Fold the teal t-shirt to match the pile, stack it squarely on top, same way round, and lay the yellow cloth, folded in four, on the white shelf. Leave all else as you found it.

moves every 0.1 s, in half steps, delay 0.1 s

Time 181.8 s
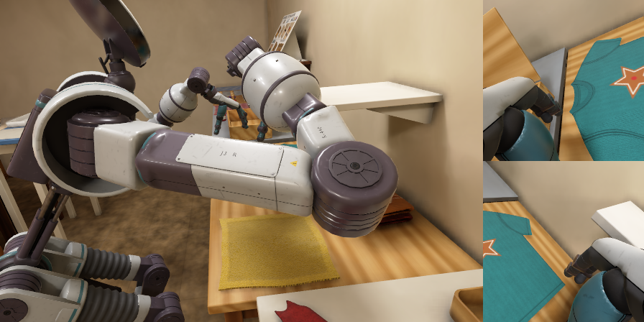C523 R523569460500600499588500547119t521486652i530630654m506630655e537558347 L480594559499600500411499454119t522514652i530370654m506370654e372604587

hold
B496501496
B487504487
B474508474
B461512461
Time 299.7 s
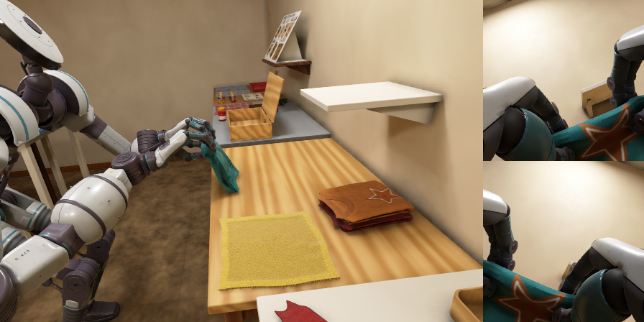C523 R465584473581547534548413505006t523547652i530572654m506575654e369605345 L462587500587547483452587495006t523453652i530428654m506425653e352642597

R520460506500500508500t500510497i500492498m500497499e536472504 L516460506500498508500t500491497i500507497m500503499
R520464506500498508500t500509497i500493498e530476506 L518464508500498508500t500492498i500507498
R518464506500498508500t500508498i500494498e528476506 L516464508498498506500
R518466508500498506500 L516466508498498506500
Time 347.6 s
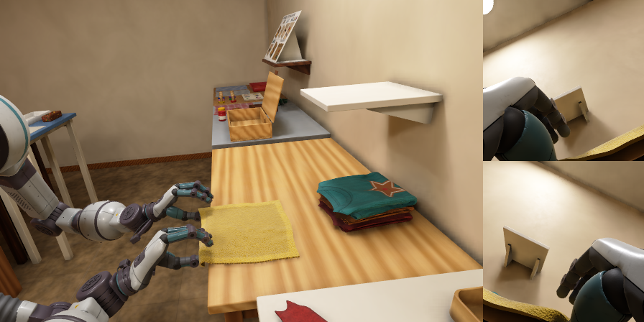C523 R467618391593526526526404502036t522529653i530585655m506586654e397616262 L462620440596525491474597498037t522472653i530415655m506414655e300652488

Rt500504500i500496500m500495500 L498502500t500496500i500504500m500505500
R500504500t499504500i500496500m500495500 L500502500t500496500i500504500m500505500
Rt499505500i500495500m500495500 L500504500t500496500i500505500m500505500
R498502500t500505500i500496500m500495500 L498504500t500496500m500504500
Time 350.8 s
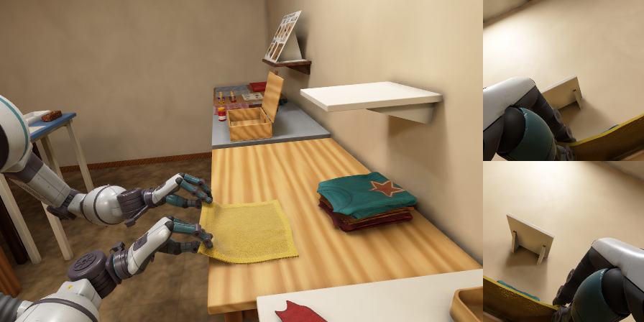C523 R468612391586544525544410504000t522545655i530566656m505564654e400612260 L464614440590543491457590496000t523454654i532436656m506440653e308645502

R510468498500500518500e522472498 L510470500498500520500t500474490i496519492
R510468498500500518500t501520494i500485495 L512468500498502520500t501472489
R510470500498500518500t501519494i500486495 L510470500498502520500
R508474502498500518500t501518494 L508472500498500518500
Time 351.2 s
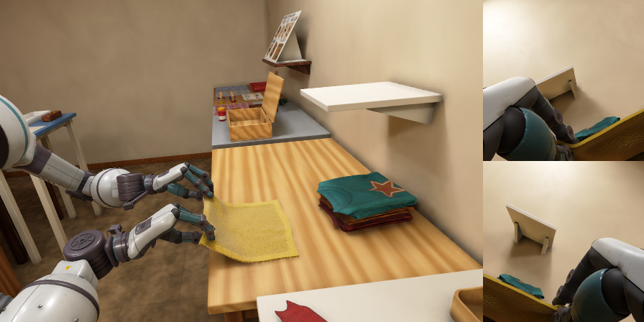C523 R470606391581554525554416504000t522545655i530566656m506564654e404607260 L465609440584554490446584495000t522452654i535437655m505441653e322634517

R508474500498500516500t501519494 L508474502498500516500t502474490
R508478500498500514500 L508478500498500514500t502478492i495515494m501504498e542464528
R506480500500500512500 L506480500500500512500t501484495i495512496m501502500
R502488500 L504488500t501486496i496511496m501501500
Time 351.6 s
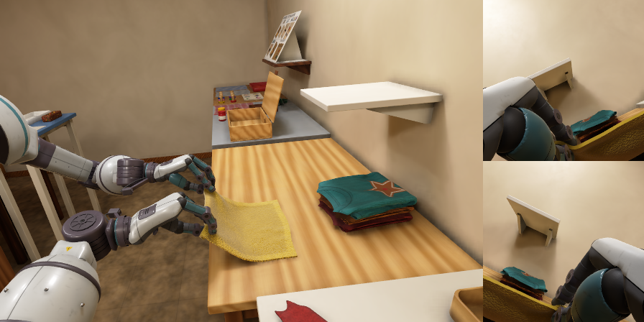C523 R471601391573564524565424506000t522545655i531566656m506564654e408602261 L467603440576564489435576494000t521452654i533437655m505441653e332625525

R500494500500500502500
L500498502
L500498502i498511496
hold
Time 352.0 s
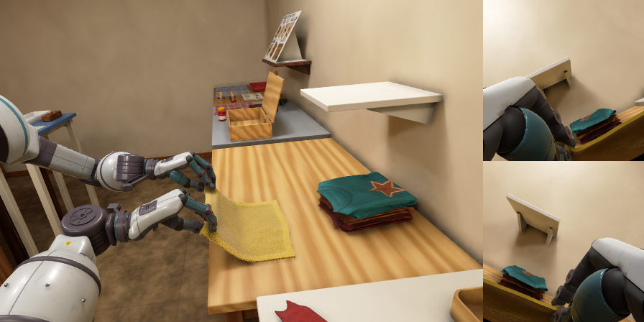C523 R471600391572566524566425506000t522545655i531566656m506563654e409601261 L467602441575566489434575494000t520452654i531436655m506440654e335623526

hold
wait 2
R506498500500500504500 L506498500500500504500
R512496502498500508500 L512494500498500508500
R516494502498500510500e516480502 L516492502498500510500
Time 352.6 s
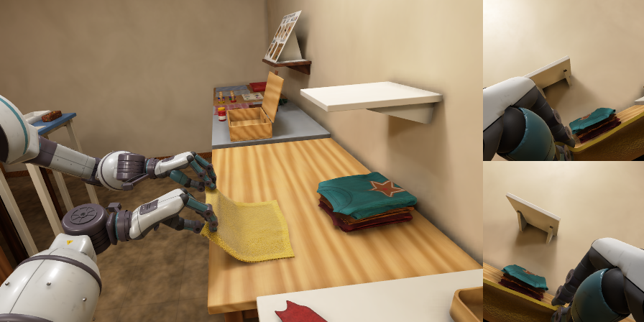C523 R471600391571566524567426506000t522545655i531566656m506563654e409601261 L467602440574566489433574494000t520452654i531436655m506440654e336623526

R518492502500500510500 L516494502500500510500
R518492500500500510500 L518492502500500510500
R518492502498500512500 L520492500498502512500
R522494502498500512500 L522492502498500512500
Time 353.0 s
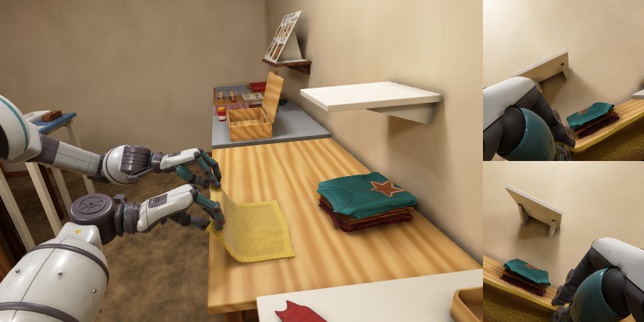C523 R475599391565572523573432506000t522545655i531566656m506563654e412598262 L472601441568572489427568494000t520452654i531436655m506440654e342620527

R524492502500500512500t501520494 L522492502498500514500t502484495i499512496m500503499
R524494502498498514500t500519494e516476504 L524494502498500514500t502486495
R526494502498498514500e518474504 L524494502500500514500t502484495
R528494502500500514500t501520494e516478506 L526496502500500514500t502486496
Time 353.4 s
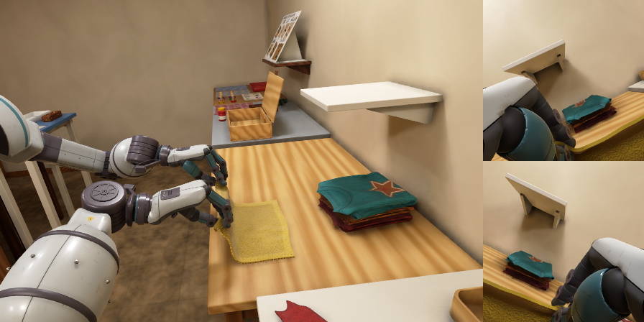C523 R480598392558579522579440508000t522545655i531565656m506563654e415594263 L476600441561579488421560493000t520453654i531436655m505440654e350616527

R526496502500500516500t500519494 L528496502498500516500t502484495
R528496502498500516500t501521493i498486495m500496498 L528494504498500516500t502486496i498511496
R530498502498500516500t500519494i498488495m500497498 L528496502498502516500e542478498
R532498502498500518500t501520493i498487495 L530498502498502516500e542478496
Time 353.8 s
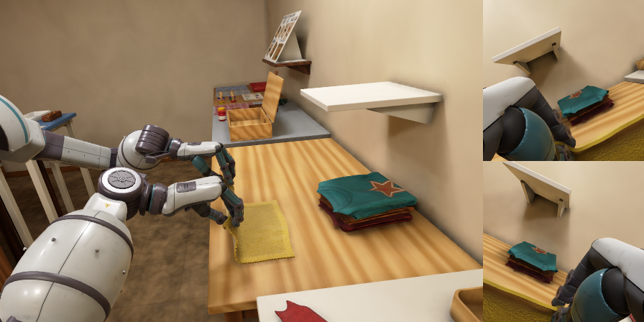C523 R486597392548585522586449508000t522545655i531565656m506563654e419590265 L482599442551585487414550492000t520452654i531436655m505440654e359613526

R532500502498500518500t501523492i499485494m501496498 L532500502498500518500t503483494i498513495m501504498e544482490
R532502502500500518500t501520494i499486495m500496499 L534502502498500518500t502485495i498512496m501503499
R534504502500500518500t502522493i499485495 L534504502498500518500
R534506500498500518500t501521494i499486495 L534506500498500518500
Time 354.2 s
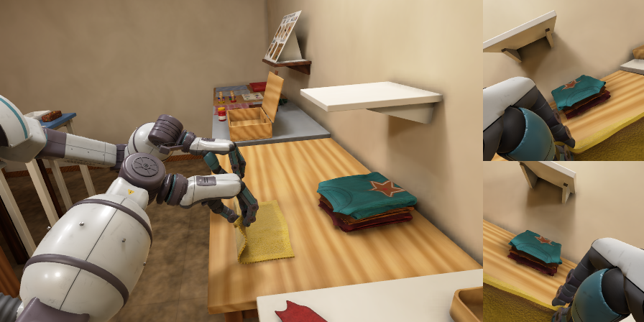C523 R493598393536591521592462508000t521545655i530565656m506563654e422586268 L488600442539591486408538492000t520453654i530436655m506440654e369609524

R534508502498500518500t502523493i499485495m501496498 L534508502498500518500t503484495i499512496
R534508502498500518500t501522493i499487495e516482516 L534508502498500518500
R534510500498500518500t501520494i499489496m501497499e516482516 L534508502500500518500
R532510500498500518500t501522493i499486495m500496498e514488516 L532510502500500518500
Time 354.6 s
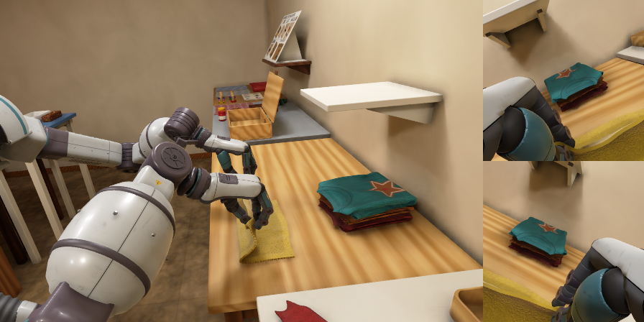C523 R499600393523595519596475509000t522545655i531565656m506563654e426583272 L495602442526595484404525492000t520453654i530436655m506440654e378607520

R530512502500500518500t501520493i499487495e514492518 L532512500498500518500t503481494i499514495m500504498
R530512500500500516500t501520494m500497498 L532512502498500518500t503484494i499512495m500503498
R528516500498500516500t501520494i498489496 L532516500498500518500t502485495i499511496
R528518502498500516500 L530516500498500516500
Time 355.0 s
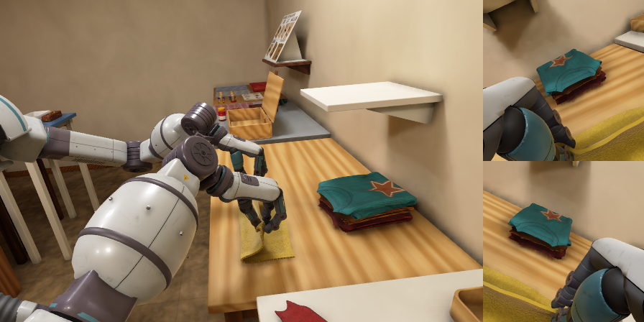C523 R505602393512598519599486509000t522543655i531563655m506562654e429581275 L501604442514598483401513492000t520453654i531437655m505440654e386604516

R526520502498500516500 L528518500500500516500
R524520500498500516500 L526520502500500516500
R520518500498500516500 L524518502498500514500t502483495i498511496
R518518500500502514500 L520518502498500514500t502484495i499510496
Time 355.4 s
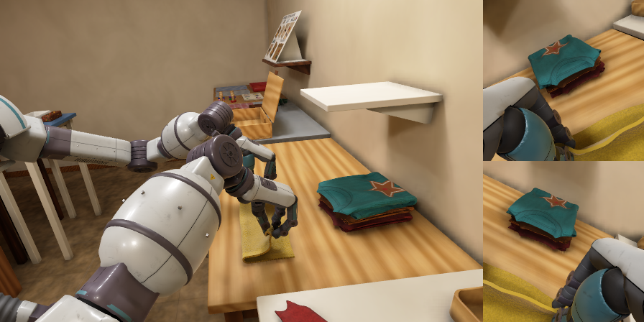C523 R510607394498599517600501510000t521543655i530563655m506562654e432580281 L507609442500598482400499492000t520454654i531437655m505440654e394602510

R514518502500500512500 L516516502500500512500
R512518502498500512500 L514516500500500510500
R512516500498500510500 L512516500500500510500
R510514500500500510500 L510516500500500510500
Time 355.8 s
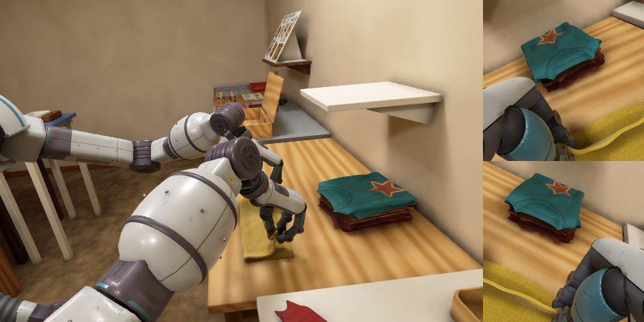C523 R513610394489598516599510509000t521543655i530563655m506562654e434580285 L510612443492598482401491492000t520454654i531437655m505440654e398601507

R510514500500500510500 L510514500500500510500
R508514500500500508500 L508512500500500508500
R508514500498500508500e506494510 L506512502498500508500
R504512500498500508500 L506512502498498508500
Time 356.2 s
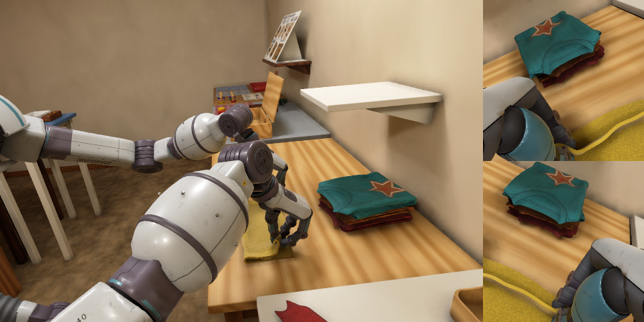C523 R515614394481597516598517509000t521543655i530563655m506562654e435581288 L512616443484597481402483492000t520454654i531438655m505440654e401600504

R504508500 L506510500500500506500
R502506502500500502500
L500502500
hold
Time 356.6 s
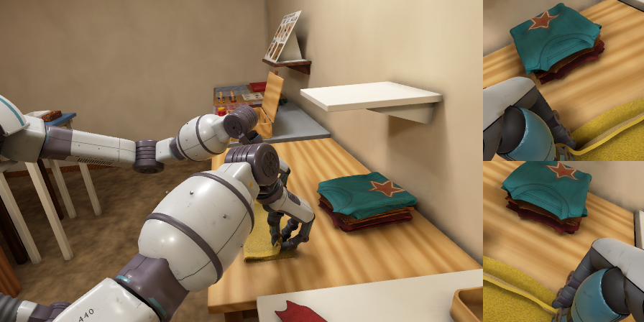C523 R516615394478596515597521509000t521543655i530563655m506562654e436580289 L513618443481596481403479492000t520454654i531438655m505440654e403600502

hold
hold
hold
R502500500500500498500 L502500500500498498500
R504498500500500496500t501519495i499492497 L502498500500498496500t502486496i498508497m501501499
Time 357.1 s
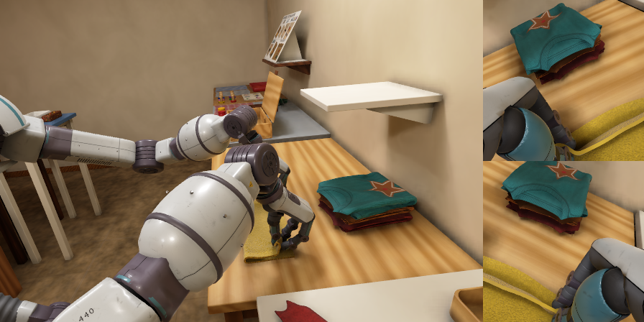C523 R516615394478596515597521509000t521543655i530563655m506562654e436580289 L513618443481596481403479492000t520454654i531438655m505440654e403600502

R506498500502500494500t501511496i500499499m500502500 L502498500500500494500t501492498i499499500m500496500
R506500500502500492500t501509498i500504501m500502501 L502500500500500492500t501494499i499497500m500496501
R504500500500502492500t501505498i500505500m500506501 L502502500502500492500t502499499i500492501m500493501
R504500500500502494500t501509498i500506501m500503501 L504500500502500494500t502495499i500493501m500497501e494498508
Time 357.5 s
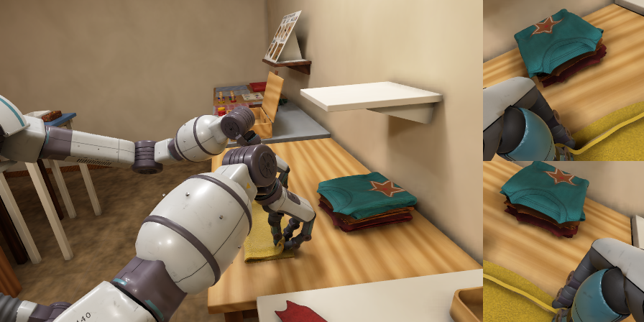C523 R517615394483597516598516509001t520543655i530565655m506564654e435581289 L513617443486597481402484491000t519454654i530436655m506436654e401601503

R506500500500500494500t502506497i500510500m500505500 L504500500500500494500t503498499i500490500m500494500
R506500500500500494500t502509497i500505498m501500500 L502500500500500494500t503495499i500494498m500498500
R504500500502500494500t502505497i500508496m500502500 L502502500500500494500t503500499i500490497m500496500
R504498500502500494500 L504498502500500492500t501500499m501500500
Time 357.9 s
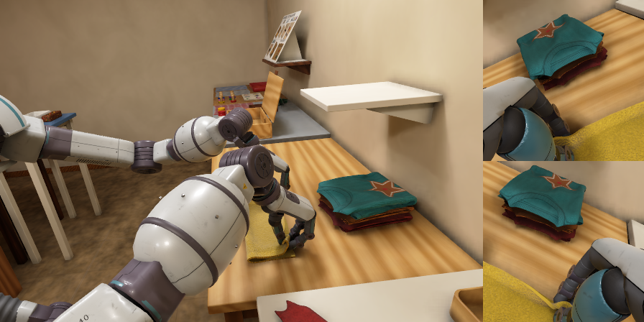C523 R518615394488598516599511508001t521549653i530572655m506569655e435581288 L514617443490598482401489491001t522451653i530429655m506430655e400601504

R506500498500500492500t501497499i500508498m500504499 L504498502500500492500t500505500m500497500
R506500500500500492500t501491500i500509499m500507499 L502498500502500494500t499508501i500499501m500495500
R504500500500500494500t500486501i500506501m500510500 L502500500502498494500t499511501i500498501m500491500
R504500502502500494500t499486502i500504502m500511501 L504502500500498494500t499512500i500495501m500490500
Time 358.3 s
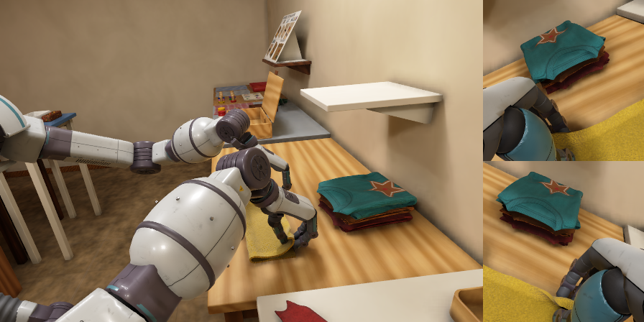C523 R519615394492598517599506509009t522547651i530580652m506573654e434582287 L515617443495598482401493491010t522455653i530422654m506427655e399602505

R508500502t499487501i500504502m500511500 L508502500500500496500t500512500i500492500m500489500
R512500500500500498500t499490501i500505501m500509500 L512500500t500510500i500491500m500490500
R516500500 L514500502500500498500
R516502502500500498500 L516500502
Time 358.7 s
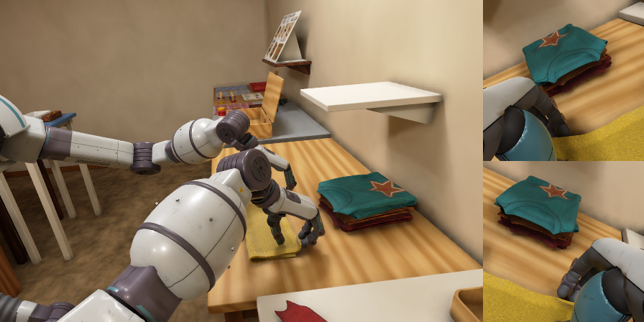C523 R522615394495598517600503509038t521529653i530588654m506587654e434582287 L517617443498598482400496491037t521470653i530413654m506413655e399602505

R516500502 L516500502500500498500
R518500500500500498500 L516500502
R516500502500500498500 L516500502500500496500
R514500502500500498500 L516498500
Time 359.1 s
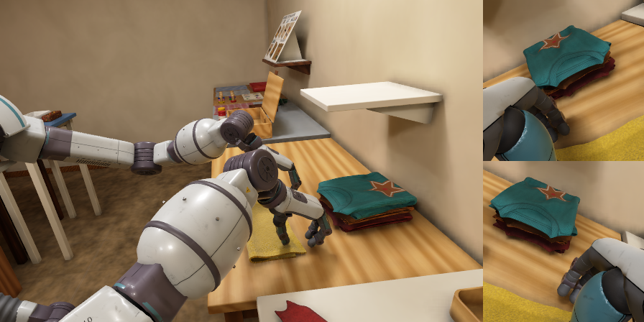C523 R525615395496598517600502509040t521528653i530589655m506589654e435582289 L520617444499598483400497491040t521472653i530411655m506411655e400602504

R514500502500500496500e502494502 L514500502
R512498500 L512498502500500498500
R508494500 L508494500
R506486502 L506486500
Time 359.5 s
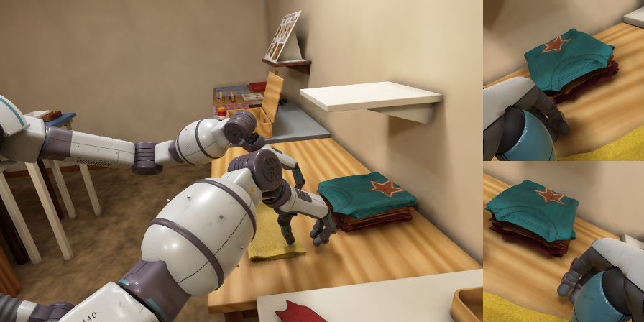C523 R528615395498599517600501509041t521528653i530589655m506589654e435581290 L524617444501598482400499491040t521472653i530411655m506411655e401602502

R506476502 L506476500
R504470500 L504472500
R502472500 L502474500
R498476500 L498476500
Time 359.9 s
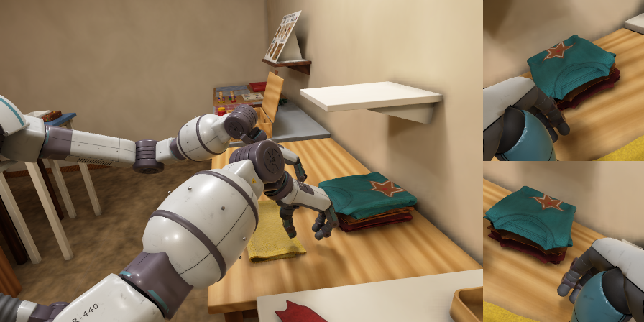C523 R529609395498598517600500509041t521528653i530589655m506589654e436579291 L525612444501598482400500491040t521472653i530411655m506411655e403600502

R492482500 L492478498
R486484500 L486482498
R480484500 L480486496
R476484502 L478488494
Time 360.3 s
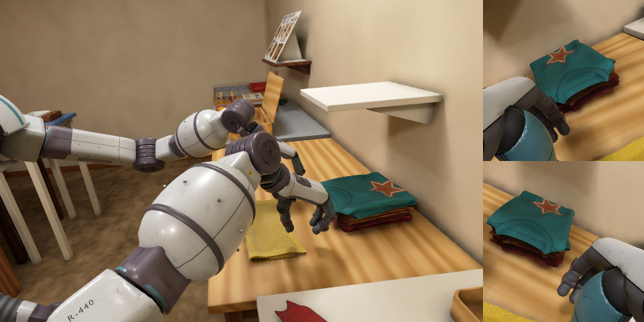C523 R528606395498598517600500509041t521528653i530589655m506589654e437578290 L523608444501598482400500491040t521472653i530411655m506411655e403598502

R474488502e498492488 L476488494
R474490502 L476490494
R476490500 L476492494e490496514
R480492500 L480492496
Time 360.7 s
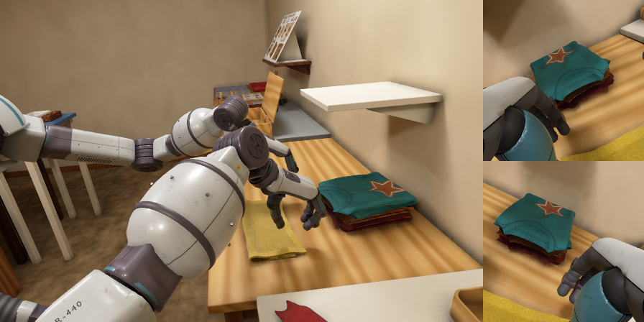C523 R522603396498599517600500509041t521528653i530589655m506589654e436577287 L518605443502598482400500491040t521472653i530411655m506411655e401599504

R488496500 L488494498
R496500502 L496500498500500500500
hold
hold
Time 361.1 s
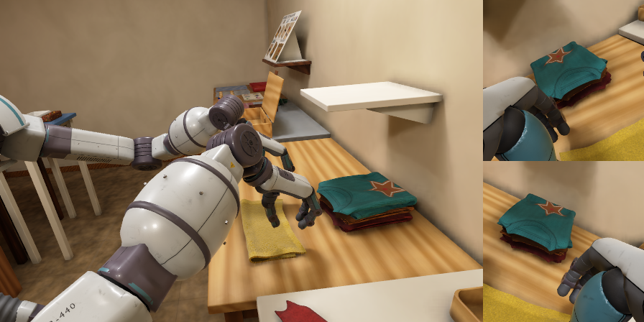C523 R519602396498599517600500509041t521528653i530589655m506589654e435577286 L515604442502598483400500491040t521472653i530411655m506411655e400598506

R488500498 L488500498
R474498498 L476500496502500500500
R466500496498500500500 L468500494
R464500496 L464500494502500500500
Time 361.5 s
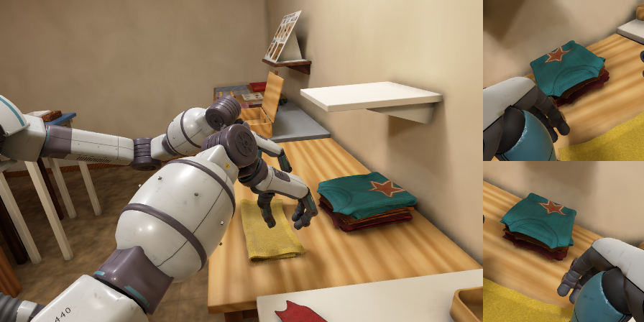C523 R517602395498599517600500509041t521528653i530589655m506589654e435577285 L513605441502599483400500491040t521472653i530411655m506411655e399599507

R462504498498500500500 L462502494504500502500
R460504498496500500500e494498484 L460504494
R458504496e494496484 L460506492502502502500
R458502496498500500500 L460506492502502500500
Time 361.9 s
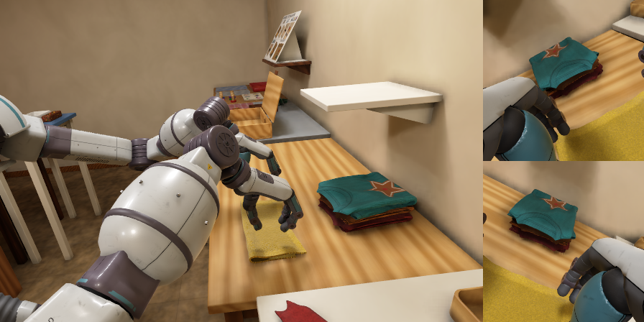C523 R507603394499599515600500508041t521528653i530589655m506589654e433578282 L503605440501599485400500491040t521472653i530411655m506411655e395600510

R460506496496500500500 L460504494504500500500
R462506498 L462506494504500502500
R466506500496500500500 L468510494504500502500
R470508498496500502500 L470510494504500502500
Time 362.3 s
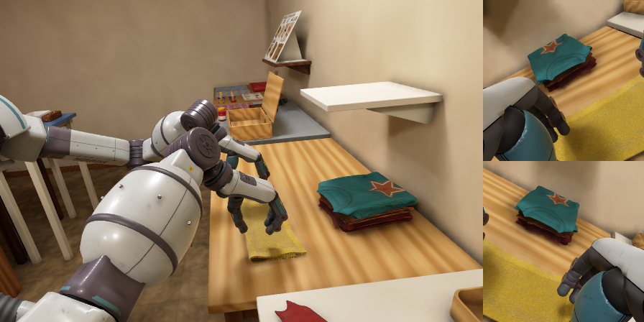C523 R499604394500599513600499508041t521528653i530589655m506589654e431579279 L495606439501599488400500491040t521472653i530411655m506411655e391602513

R474510498496500502500 L474510496504500502500
R478510498496500500500 L478510496
R484512500496500500500e500498498 L484510496502502500500
R486514500e498498496 L488512498e494498508
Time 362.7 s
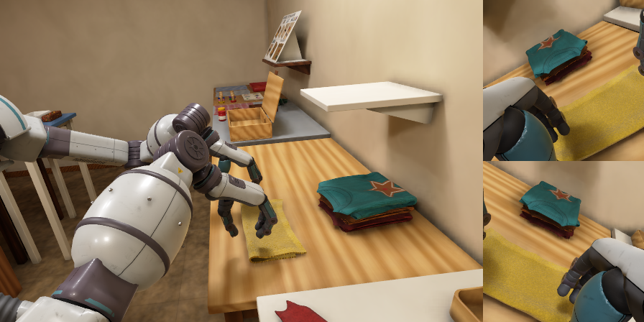C523 R493606393500600510600500508041t521528653i530589655m506589654e431580278 L489609438501600490400500491040t521472654i530411655m506411655e389603514

R490516500 L490514500502500502500
R492518498 L492516500
R494520498 L494520498500500500500
R494522500 L494520500
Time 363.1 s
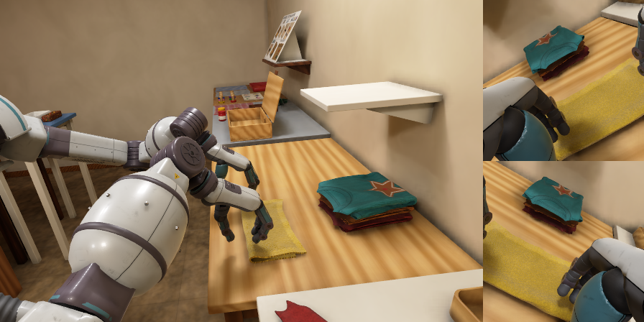C523 R491610393499600509600500508041t521528653i530589655m506589654e430581277 L487612438500600492400500491040t521472653i530411655m506411655e387604515

R494520500 L496520500
R496518500 L496520500
R498518500 L498518500
R500516500 L500514500
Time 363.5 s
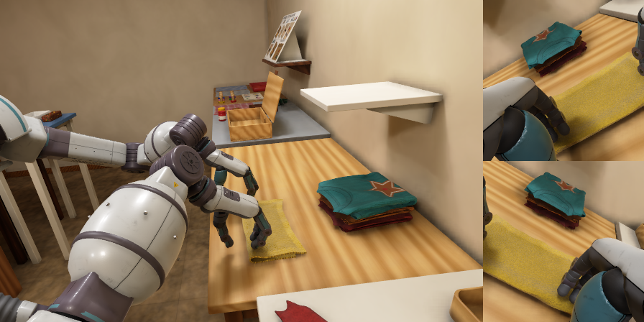C523 R490614393499600509600500508041t521528653i530589655m506589654e429583276 L486616438501600491400500492040t521472653i530411655m506411655e385606516

R500510500
L500502500
R498500500 L498500500
R494500500 L496500500
